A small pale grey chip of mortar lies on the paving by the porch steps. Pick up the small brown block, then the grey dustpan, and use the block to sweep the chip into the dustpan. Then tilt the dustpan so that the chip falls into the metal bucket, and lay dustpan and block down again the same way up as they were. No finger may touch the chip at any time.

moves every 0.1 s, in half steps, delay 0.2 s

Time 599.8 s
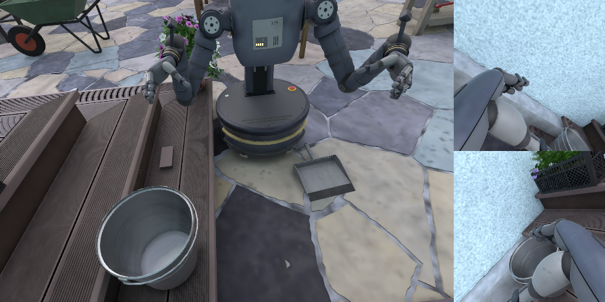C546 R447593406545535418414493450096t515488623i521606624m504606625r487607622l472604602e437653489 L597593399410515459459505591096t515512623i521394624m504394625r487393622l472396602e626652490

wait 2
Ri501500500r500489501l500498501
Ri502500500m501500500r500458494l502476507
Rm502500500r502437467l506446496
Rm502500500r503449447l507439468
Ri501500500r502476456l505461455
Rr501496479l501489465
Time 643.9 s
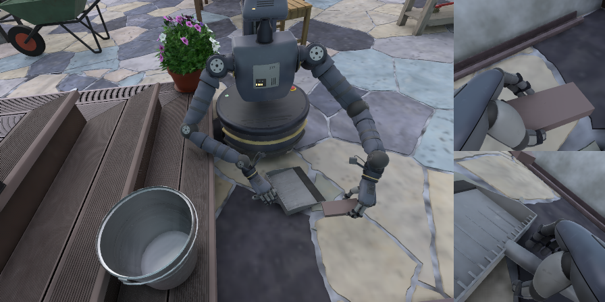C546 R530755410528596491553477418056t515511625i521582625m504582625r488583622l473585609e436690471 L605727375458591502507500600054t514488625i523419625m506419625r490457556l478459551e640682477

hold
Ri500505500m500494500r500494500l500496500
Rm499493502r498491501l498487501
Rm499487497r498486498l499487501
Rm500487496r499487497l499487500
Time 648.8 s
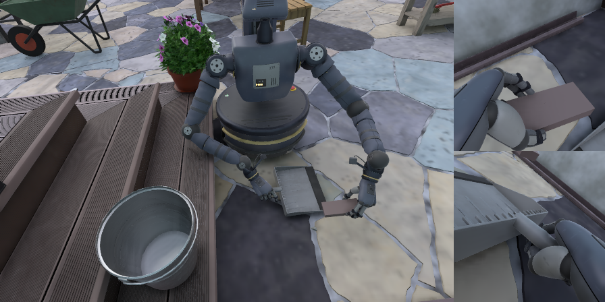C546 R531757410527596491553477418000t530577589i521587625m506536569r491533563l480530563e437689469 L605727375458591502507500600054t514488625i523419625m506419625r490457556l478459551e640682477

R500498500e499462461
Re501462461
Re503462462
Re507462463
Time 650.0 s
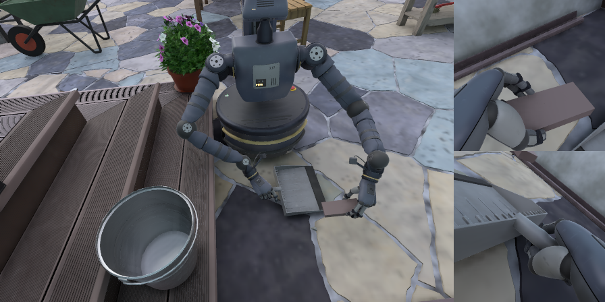C546 R530753409527596491553477418000t530577589i521587625m506536569r491533563l480530563e437671453 L605727375458591502507500600054t514488625i523419625m506419625r490457556l478459551e640682477

R456468453490512502500 L502518493499500502500
R449484445488514503500 L505536488498500507500
R446496441489514505500 L507546486496498507500
R447500443489514505500 L507548486496498507500
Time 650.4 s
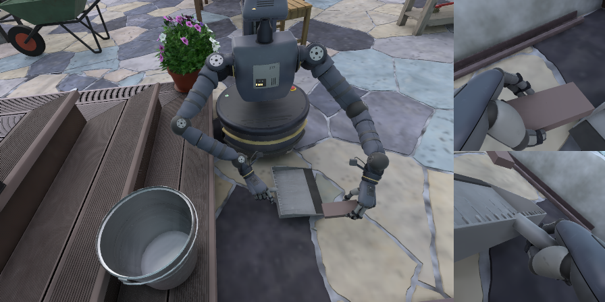C546 R521746400523596482547473416000t530577589i521587625m506536569r491533563l480530563e432667453 L605731374456590502507501600054t514488625i523419625m506419625r490457556l478459551e637683476

R448504447488514503500e494508510 L509546485496500507500
R451510450488514503500e496512509 L509546485496500507500t503465491m501518496
R453510452488514503500e500516508 L507546486498500507500
R456510455490512502500 L507544486498498507500
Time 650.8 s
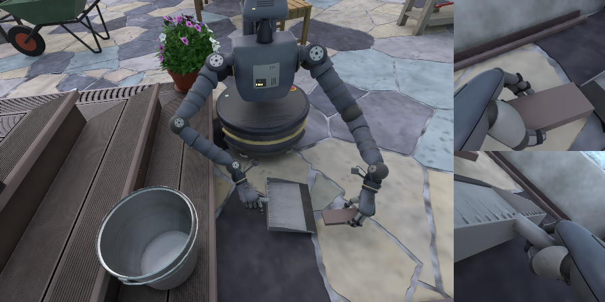C546 R509748388517595472539468414000t530577589i521587625m506536569r491533563l480530563e431668455 L607741371451587499506505600054t514488625i523419625m506419625r490457556l478459551e631686473

R472504472 L504524491497498505500
R491500490498502499500
hold
hold
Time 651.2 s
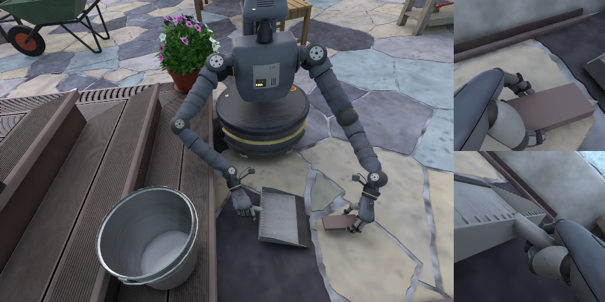C546 R503750381513594467536465413000t530577589i521587625m506536569r491533563l480530563e431670456 L608748369448586498505506600054t514488624i524419625m507419626r490457556l478459551e626686469

hold
hold
R500498500499500496500 Lt505464491
R500500500 L500496500
hold
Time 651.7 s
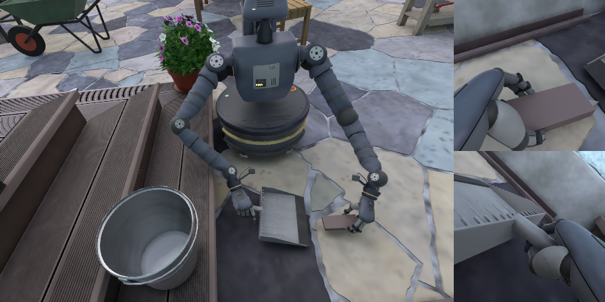C546 R503749381513593467535464414000t530577589i521587625m506536569r491533563l480530563e431670456 L608747369449586497505506600054t514488624i524419625m507419626r490457556l478459551e626686469

hold
hold
R501516498495500495500 L498514500500500502500
R501534496490498492500 L494530501
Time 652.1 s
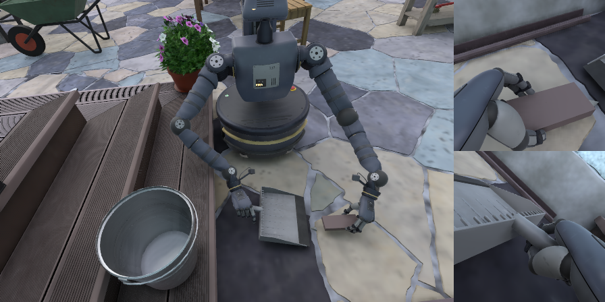C546 R503750381514593466535464414000t530577589i521587625m506536569r491533563l480530563e431670456 L608747369449586497505506600054t514488624i524419625m507419626r490457556l478459551e626686469

R500536498 L490532502500500502500
R500522498498500499500 L494524499
R504510499499500502500 L494520499
R502508501502500508500 L490518500
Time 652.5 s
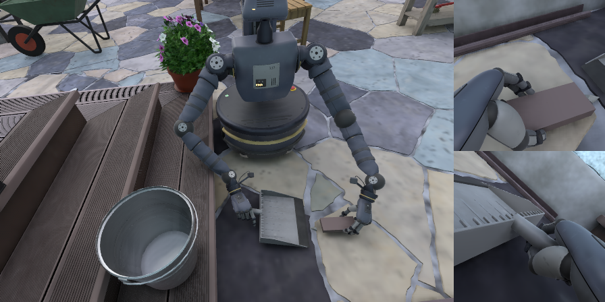C546 R503756380516591463535459416000t530577589i521587625m506536569r491533563l480530563e433677460 L606753369448585498505506600054t514488624i524419625m507419626r490457556l478459551e623687467

R502502501502500508500m500502496r500503498l500502497 L465510500t506464491m499518495
Rt500501498m500502496 L436500501
R502498501500500502500m500502495l500502497 L424496502
R502498500500500502500r499503498l500502497 L422492503e498514515
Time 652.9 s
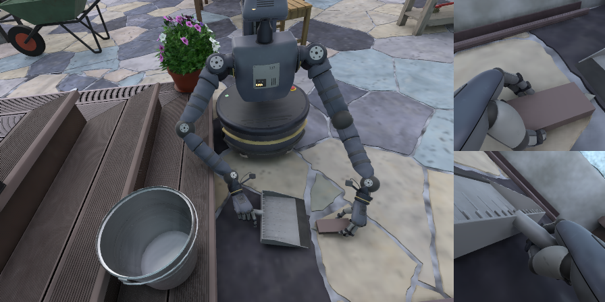C546 R503757380512592463537461415000t530578588i521587625m506537568r491533563l480531561e435677458 L601756369448585498505506600054t515488624i524419625m507420626r490457556l478459551e619687466

R504496499500500502500m500502495r499502497 L422488503
R502496500500500502500r498502496l501502497 L425486504
R502498500500500502500 L431488503
R502498500 L443488502t502464491m499517495
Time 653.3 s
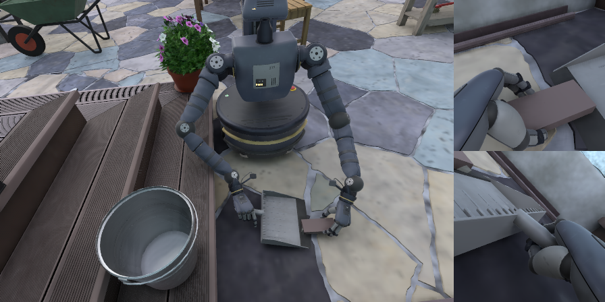C546 R504757380510593463538462415000t530578587i521587625m506538566r490535562l480533559e436676457 L582754370448585498505506600054t517488625i524419625m507420625r490457556l478459551e618692470

Rm500503497r501502496l499502497 L478486501
Ri500499501m500503498 L516480500
R500498500500500500500r502502495l499501496 L545476497
Ri499498501m499503497r502502494 L551470498
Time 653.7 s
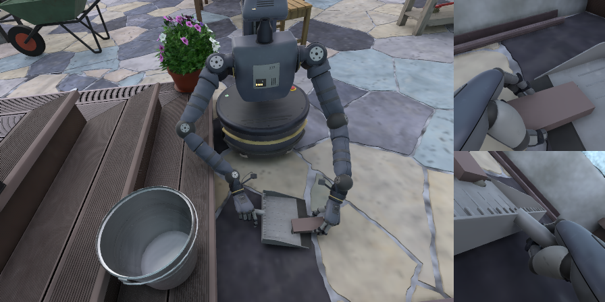C546 R504757380509593463538463415000t530578587i521587625m506538566r490535562l479534559e436676457 L576752370448585498505506600054t516488624i523419625m506420625r490457556l478459551e616693470

Ri499496500m499502496l500501495 L555468497
Ri499495500r500501494 L551470498
L533482498
hold
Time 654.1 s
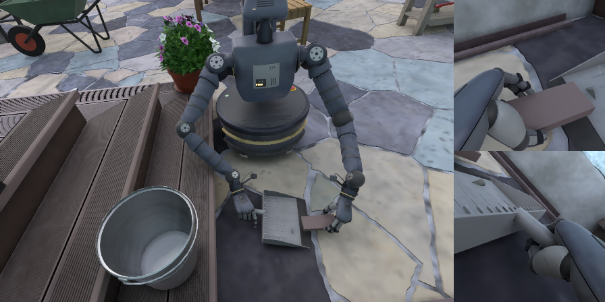C546 R504757380508593463538463415000t530578587i520587626m505539566r492535561l478533557e436676457 L587746369448585497505506600054t516488624i523419625m506420625r490457556l478459551e622691472

Ri501502500m501502498r497503498l501504500 L500498500
Rm502503497r496503499l502505501
R502494501501500496500m502502496r497503499l502505502 L506496501
R517484502499500486500m501502495r498503498l501505501e498500500 L537484501
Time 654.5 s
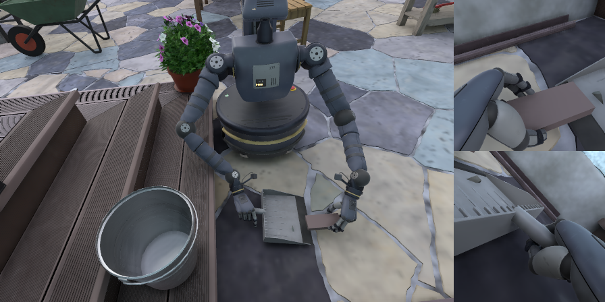C546 R504757380508593463538463415000t530578587i520587626m505540566r490535561l478535555e436676457 L589745369448585498505506600054t516488624i523419625m506420625r490457556l478459551e624690472

R531470501496500476500i501499500m500501494r500502496l501504499e496508509 L572470501
R538458503497500470500i500499500m498500493r502502494l500502497 L587462503
R532448504496502468500 L587462510t502464491
R512428507496504476500 L583458521
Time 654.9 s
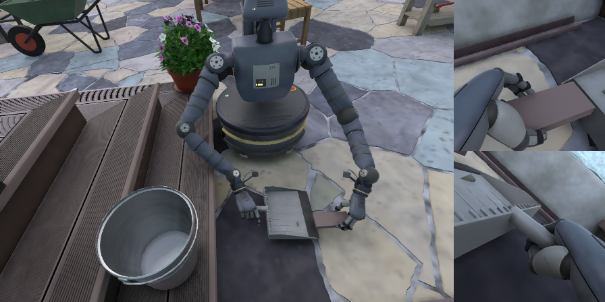C546 R509753380518591462534458416000t530578587i521588626m507540566r489537562l477540556e436676457 L599741370448585498505506600054t516488624i523419625m506420625r490457556l478459551e628688473

R488408509499504486500m500502499r500502497l501497500e452456506 L579454530
R471398509500506492500m501504500r500502496l501496499e447438501 L575454537
R466398511501506496500m501505501l500496498e448434505 L575454537
R464400511500506498500r501501494l501496498e450434508 L576454539
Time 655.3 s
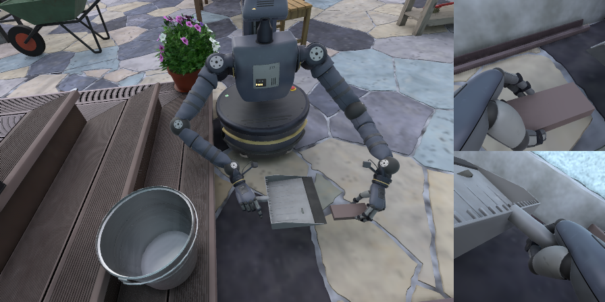C546 R509734382529587460525452416000t530578587i521588625m505539565r490537561l477537554e427670460 L619731376448585497505506600054t515488624i523419625m506420625r490457556l478459551e640683480

R463398509500506498500m500503498r501501493l501498499 L569456537
R463398509501506498500m500501495l502500501 L543472522
R463398509501508498500
R464400511501508498500
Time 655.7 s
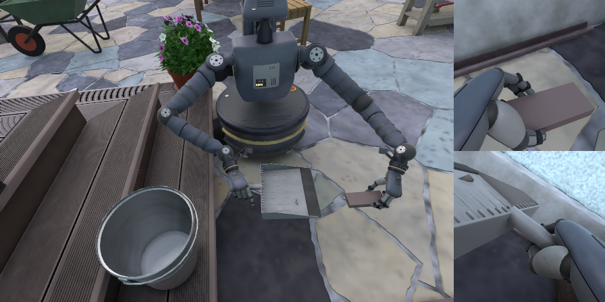C546 R501712384527587458521452415000t530578587i521588625m506541567r491536561l478534553e416656462 L633723383448585497505506600054t514488624i523419625m506420625r490457556l478459551e649679486

R464398511500506498500e465440527 L500498500
R463398509500506498500e470442528
R463398509500506498500e473448531 L500498500
R464398511501506498500e475448533
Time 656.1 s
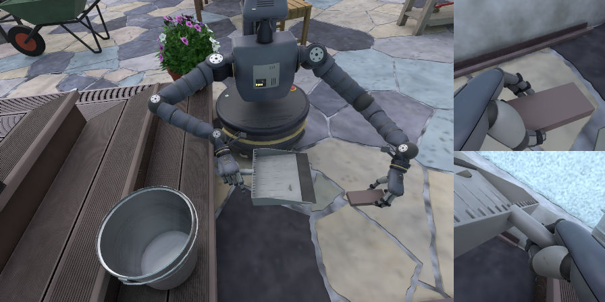C546 R494693386524587457517452414000t530578587i521588625m506541565r491536560l479535554e410646467 L633723383448585498505506600054t514488624i523419625m506420625r490457556l478459551e648679486

R464398511501506498500
R459402510500508498500
R451406510499508496500
R440412509499508496500
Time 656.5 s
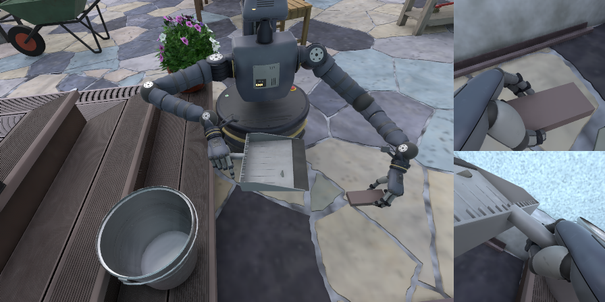C546 R485669388522587456511453413000t530578587i521588625m506541565r491536560l479535554e403633476 L633723383448585498505506600054t514488624i523419625m506420625r490457556l478459551e648679486

R432418507500508498500
R421432505501510498500
R411444506501510498500
R404460503500510498500
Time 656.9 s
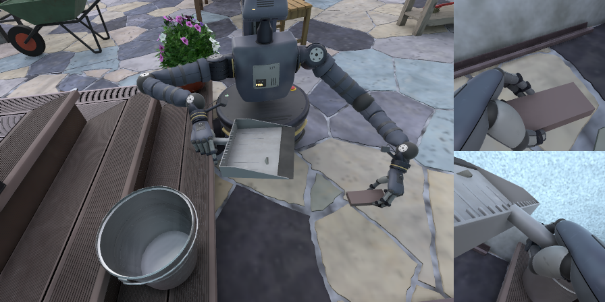C546 R472653390520587454507452412000t530578587i521588625m506541565r491536560l479535554e400630484 L633723383448585498505506600054t514488624i523419625m506420625r490457556l478459551e648679486

R402470502500510498500
R398484503500510498500
R395492501500510498500
R395496501500510498500
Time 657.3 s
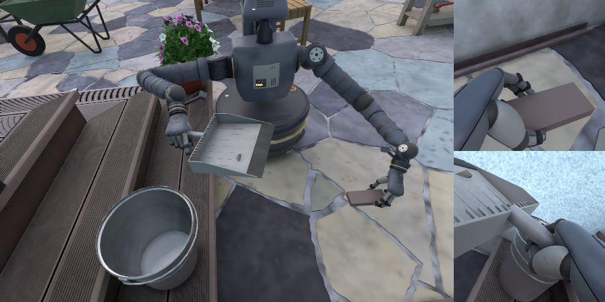C546 R448645390516587453499453412000t530578587i521588625m506541565r491536560l479535554e395631500 L633723383448585498505506600054t514488624i523419625m506420625r490457556l478459551e648679486

R397498501500510498500
R395498501500510498500
R395498499500510498500
R397498499500510498500
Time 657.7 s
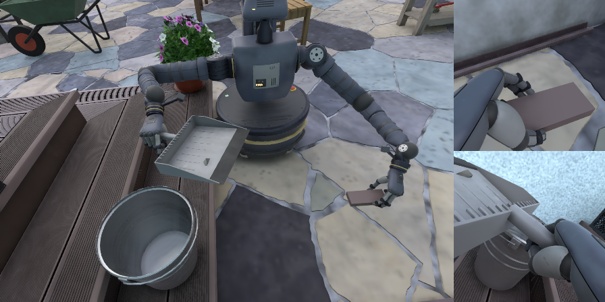C546 R428645390513587452494453412000t530578587i521588625m506541565r491536560l479535554e395632507 L633723383448585498505506600054t514488624i523419625m506420625r490457556l478459551e648679486

R397498501500508498500
R395496501498510499500
R397496501498510499500
R397498501500510498500
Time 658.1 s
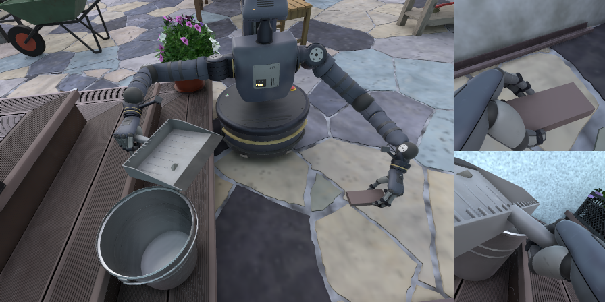C546 R405645390509587452488453413000t530578587i521588625m506541565r491536560l479535554e394632511 L633723383448585498505506600054t514488624i523419625m506420625r490457556l478459551e648679486

R397498501500510498500
R397496499500510498500
R405496499498508499500
R441498502498506499500
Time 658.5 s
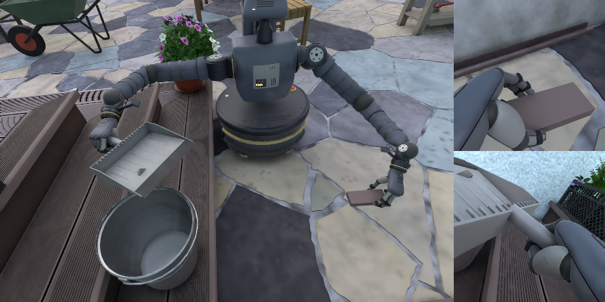C546 R380645389505587451481453414000t530578587i521588625m506541565r491536560l479535554e394632510 L633723383448585498505506600054t514488624i523419625m506420625r490457556l478459551e648679486

hold
R500498500
hold
R502494500500500500500
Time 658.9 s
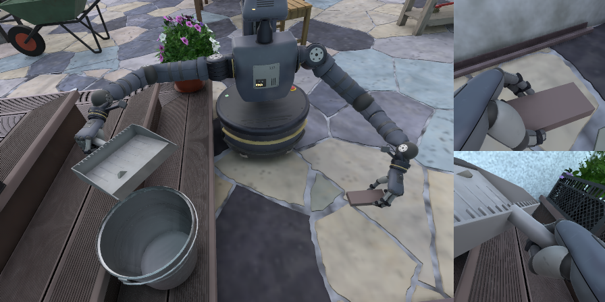C546 R372645389504587451479452415000t530578587i521588625m506541565r491536560l479535554e394632509 L633723383448585498505506600054t514488624i523419625m506420625r490457556l478459551e648679486

R504470491509502510500
R506446484517504520500
R507432480521504526500
R505432480521506526500
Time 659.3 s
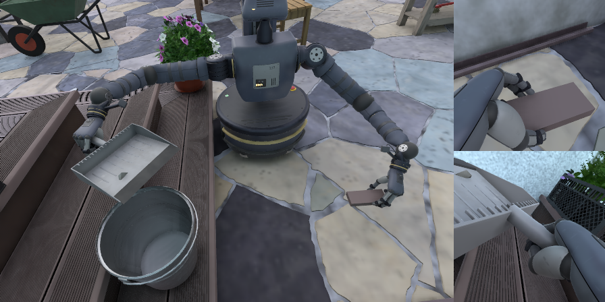C546 R372640388496590457482457412000t530578587i521588625m506541565r491536560l479535554e395631504 L633723383448585498505506600054t514488624i523419625m506420625r490457556l478459551e648679486

R507434480521506526500
R511434479521506528500
R517434477521504528500
R521436478521502526500
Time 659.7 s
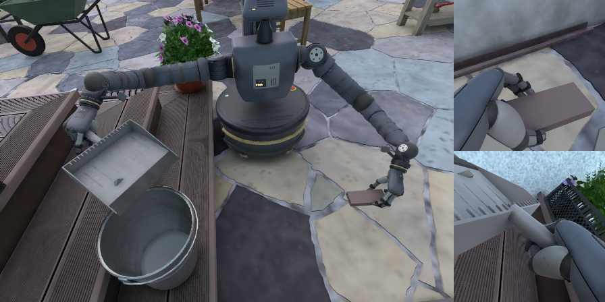C546 R373628384478593470486467407000t530578587i521588625m506541565r491536560l479535554e397628493 L633723383448585498505506600054t514488624i523419625m506420625r490457556l478459551e648679486

R527438477518502524500
R534442477516502525500e532456447
R535444477516500525500e536454452
R534446477516500523500
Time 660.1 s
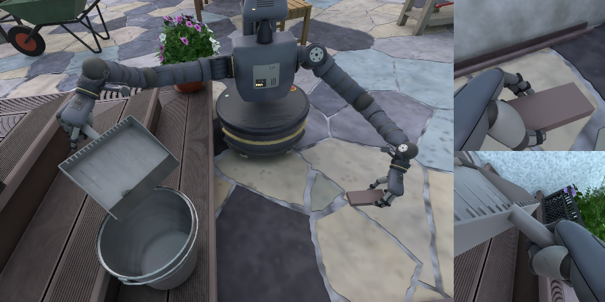C546 R378613379456589487490480402000t530578587i521588625m506541565r491536560l479535554e405618475 L633723383448585498505506600054t514488624i523419625m506420625r490457556l478459551e648679486

R537450474516500523500
R540452472516500523500
R542454471515500521500
R542456471515500521500
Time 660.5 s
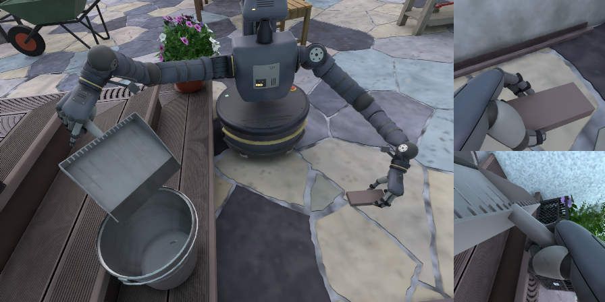C546 R384603375442581496492490401000t530578587i521588625m506541565r491536560l479535554e412611467 L633723383448585498505506600054t514488624i523419625m506420625r490457556l478459551e648679486

R544458471515500521500
R544458469516500523500
R544458469514500523500
R540462472513500519500
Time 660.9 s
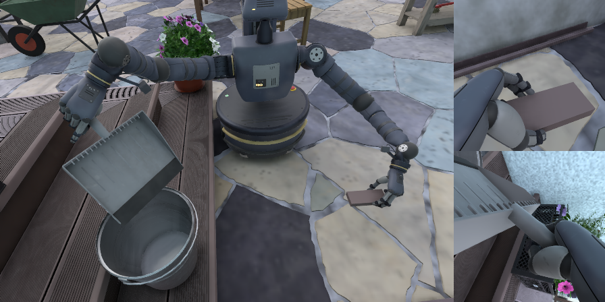C546 R393594369429570506493501400000t530578587i521588625m506541565r491536560l479535554e425602457 L633723383448585498505506600054t514488624i523419625m506420625r490457556l478459551e649679486

R527474483507500513500
hold
hold
hold
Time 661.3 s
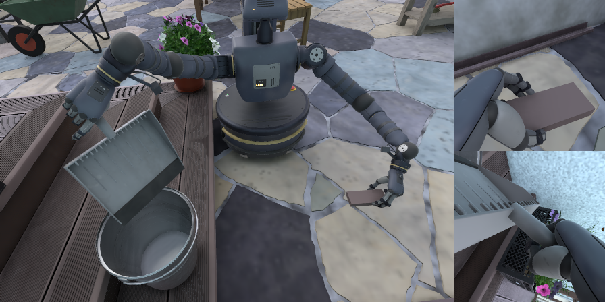C546 R400587364421560512492509401000t530578587i521588625m506541565r491536560l479535554e441595450 L633723383448585498505506600054t514488624i523419625m506420625r490457556l478459551e649679486

R507506521496492491500
R515514544492488483500
R514516558489486480500e405530558
R522520565488484478500 Lt505464491
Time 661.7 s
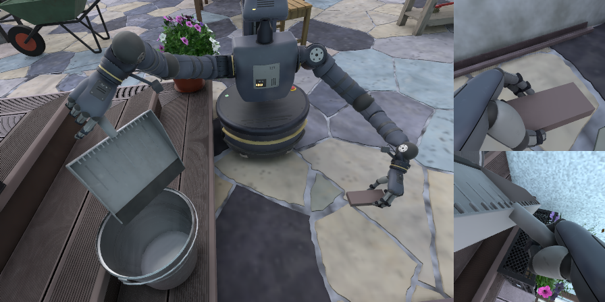C546 R401589367422562508496507400000t530578587i521588625m506541565r491536560l479535554e436597451 L633723383448585498505506600054t514488624i523419625m506420625r490457556l478459551e649679486

R525524578485480473500
R534538578487478470500
R544548571487478470500
R555560556488478470500
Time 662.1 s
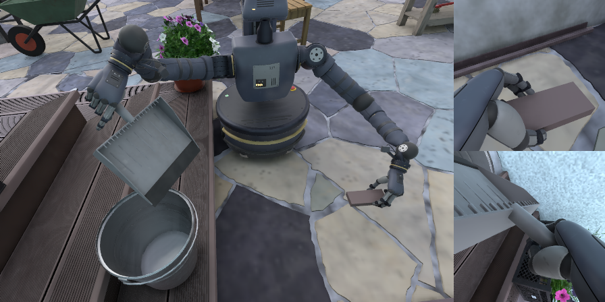C546 R406594381433574491510497401000t530578587i521588625m506541565r491536560l479535554e416605465 L633723383448585498505506600054t515488624i523419625m506420625r490457556l478459551e648679486

R562568542491478471500
R566574525494480477500
R567578514497484478500e479528538
R569578506497486480500
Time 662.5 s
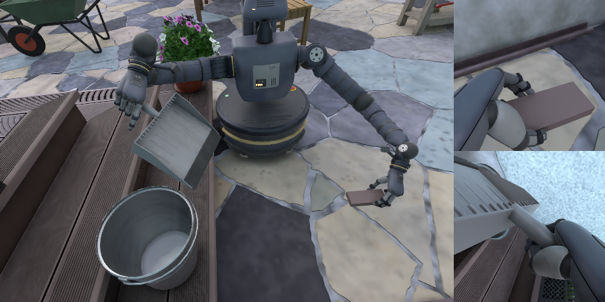C546 R418608391450583476524487404000t530578587i521588625m506541565r491536560l479535554e404617478 L633723383448585498505506600054t515488624i523419625m506420625r490457556l478459551e648679486

R568578502498486482500 Lt503464491
R569580497498484482500
R567578498498484482500
R567576498498486484500
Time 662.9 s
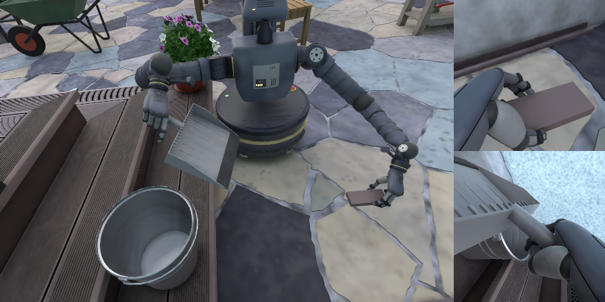C546 R434626391462587469533482407000t530578587i521588625m506541565r491536560l479535554e400623484 L633723383448585498505506600054t515488624i523419625m506420625r490457556l478459551e649679486

R567578496498486484500
R567578496498486484500
R565576498498486484500
R567576498499486486500
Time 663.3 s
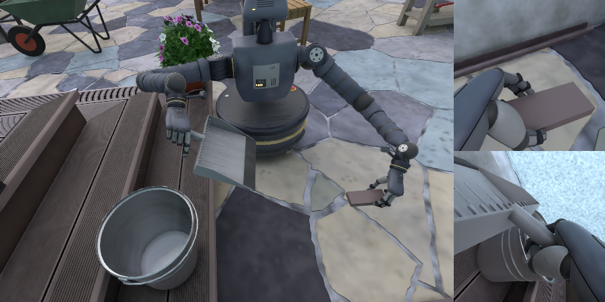C546 R449644390475590465541477412000t530578587i521588625m506541565r491536560l479535554e399628486 L633723383448585498505506600054t515488624i523419625m506420625r490457556l478459551e649679486

R569578495499486486500
R568578493499486486500e509514477
R567578496499486488500
R567576496499488488500
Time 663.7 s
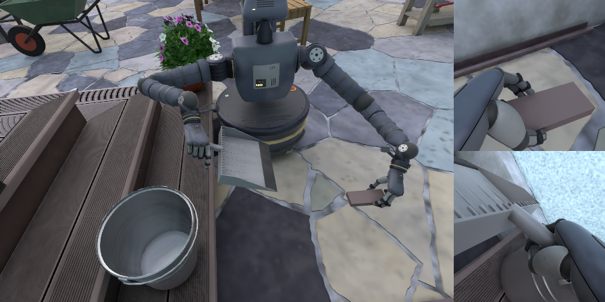C546 R466663389488592462548471417000t530578587i521588625m506541565r491536560l479535554e401633482 L633723383448585498505506600054t515488624i523419625m506420625r490457556l478459551e648679486

R568578493500488490500
R568576493500488490500
R568576493501488489500
R568576493502488491500
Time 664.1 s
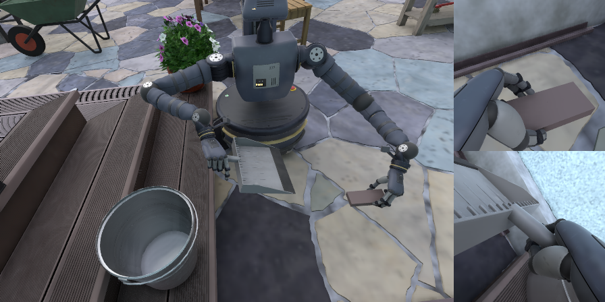C546 R481680388497592461554468422000t530578587i521588625m506541565r491536560l479535554e405639474 L633723383448585498505506600054t515488624i523419625m506420625r490457556l478459551e648679486

R568576493502488493500e535540456 Lt502464491
R568576493502490491500e539542457
R570576491500490492500
R568576492500490492500
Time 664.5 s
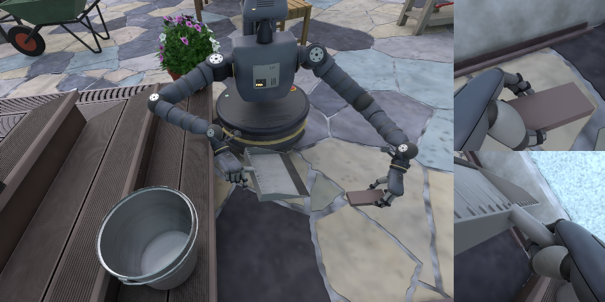C546 R494695387504592462558467426000t530578587i521588625m506541565r491536560l479535554e410646467 L633723383448585498505506600054t514488624i523419625m506420625r490457556l478459551e648679486

R568576492502488491500
R568576493502488491500
R568576493502490493500
R568576493502490493500
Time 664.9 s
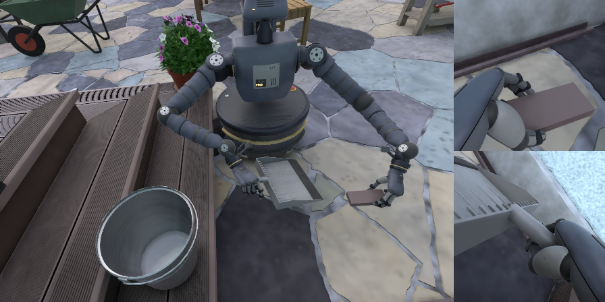C546 R512715385512592464563465431000t530578587i521588625m506541565r491536560l479535554e423660458 L633723383448585498505506600054t514488624i523419625m506420625r490457556l478459551e649679486

R570574491500488492500
R570576491500488492500
R568576492502490491500
R568576492502490491500
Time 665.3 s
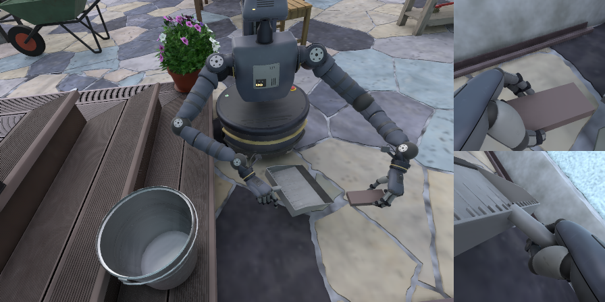C546 R525730383517592465567463436000t530578587i521588625m506541565r491536560l479535554e432670455 L633723383448585498505506600054t514488624i523419625m506420625r490457556l478459551e649679486

R568574493502490491500
R558570494501490494500
R544564495501492494500
R526552498 Lt504464491m500518494
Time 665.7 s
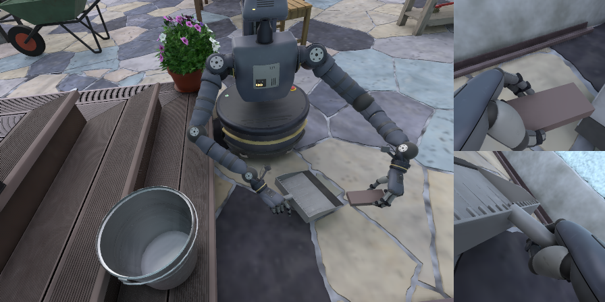C546 R540747382524592468570461441000t530578587i521588625m506541565r491536560l479535554e448681453 L633723383448585498505506600054t514488624i523419625m506420625r490457556l478459551e649679486

R515540501503500495500
R506532501
R502530501503500495500
R500520502
